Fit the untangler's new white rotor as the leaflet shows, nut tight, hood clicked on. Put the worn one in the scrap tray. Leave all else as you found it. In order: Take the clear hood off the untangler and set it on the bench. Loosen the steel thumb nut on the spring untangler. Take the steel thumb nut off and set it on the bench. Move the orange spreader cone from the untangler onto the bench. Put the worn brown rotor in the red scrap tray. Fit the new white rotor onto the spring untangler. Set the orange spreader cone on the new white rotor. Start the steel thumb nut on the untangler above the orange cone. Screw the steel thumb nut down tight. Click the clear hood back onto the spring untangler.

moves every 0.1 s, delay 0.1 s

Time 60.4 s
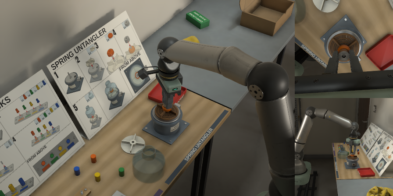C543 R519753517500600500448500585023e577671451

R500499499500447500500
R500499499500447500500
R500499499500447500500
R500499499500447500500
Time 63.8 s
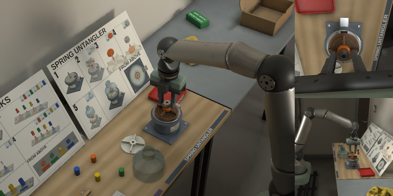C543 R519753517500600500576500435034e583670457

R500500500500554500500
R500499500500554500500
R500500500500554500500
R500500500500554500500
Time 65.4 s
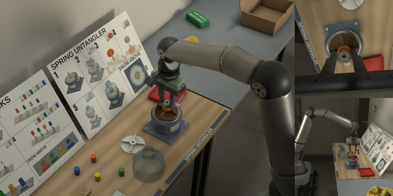C543 R519753517500600500437500578034e578671451

R500500500500510500500
hold
R500500500500500500466
hold
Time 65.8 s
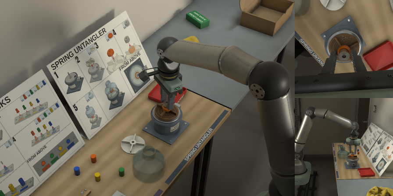C543 R519753517500600500452500588034e578671451

hold
hold
hold
hold
R501498500500492500500
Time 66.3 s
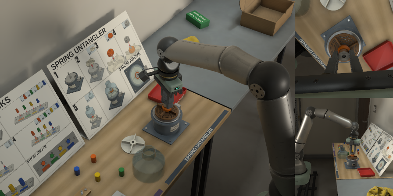C543 R519753517500600500453500588024e578671451

R501497500500481500500
R500497500500466500500
R500497500500452500500
R500497500500447500500
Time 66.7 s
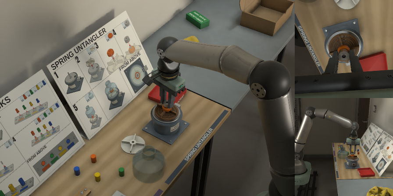C543 R519753517500600500416500555024e579671452

R500497500500446500500
R500497500500445500500
R500497500500446500500
R500497500500446500500
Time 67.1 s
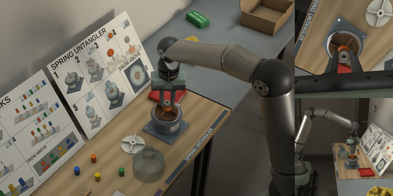C543 R519753517500600500403500475024e580670454

R500497500500446500500
R500497500500446500500
R500497500500445500500
R500497500500445500500
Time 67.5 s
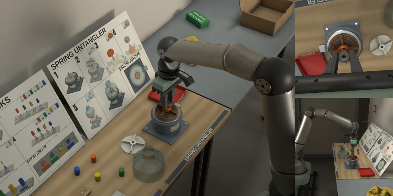C543 R519753517500600500454500411024e582670455

R500497500501446500500
R500497500501446500500
R500497500500446500500
R500497500500446500500
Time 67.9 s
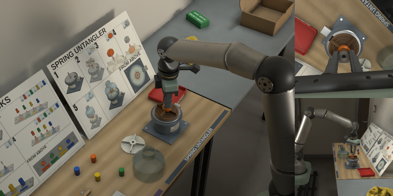C543 R519753517500600500545500411024e583670457

R500497499500446500500
R500497499500446500500
R500497499500445500500
R500497499500445500500
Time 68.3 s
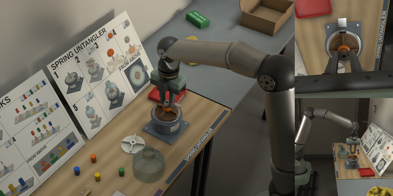C543 R519753517500600500593500464024e584670458

R500498499500446500500
R500498499500446500500
R500498500500450500500
R500500500500469500500
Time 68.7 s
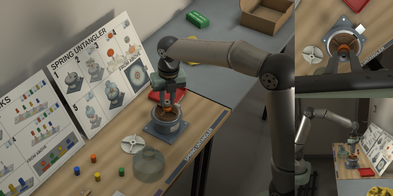C543 R519752517500600500591500542024e585670459

hold
hold
R500500500500500500500
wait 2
R501495500
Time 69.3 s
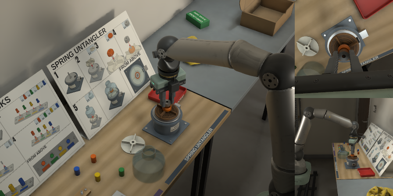C543 R519752517500600500586500551024e586670459

R498491500
R487488502500503500500
R474489505500507500500
R462493508500508500500
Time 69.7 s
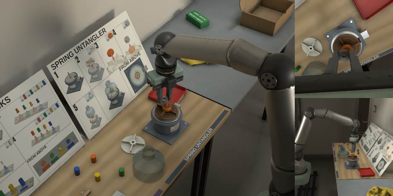C543 R514747518500600500589500546024e583672462

R453498509500509500500e465519520
R449504510500510500500e460523521
R451509509500510500500
R463524507500510501500
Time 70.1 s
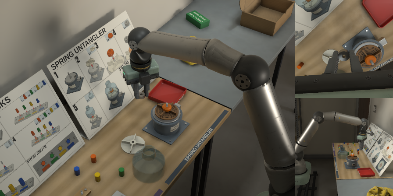C543 R492748522501600500595499532024e566682471

R476539504500511501500
R489547502500510501500
R497550501500509500500
R501545500501508500500
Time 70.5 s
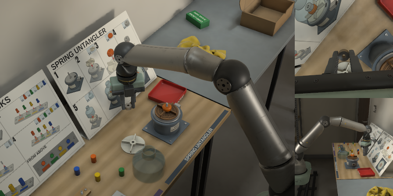C543 R486768523500600499598500517024e559688475

R501537500501507500500
R500525500
R500515500
R500507500
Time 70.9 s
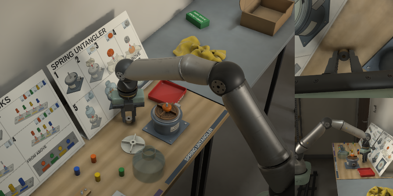C543 R486781523500600500599500511024e557690477

hold
hold
R500501500500500500518
hold
R500500500
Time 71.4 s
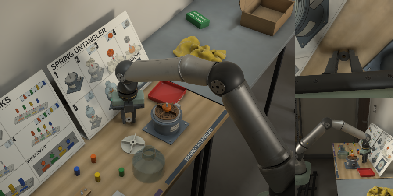C543 R486781523500600500599500511042e557691477

hold
R500493500
R500483500
R500469500500500500506
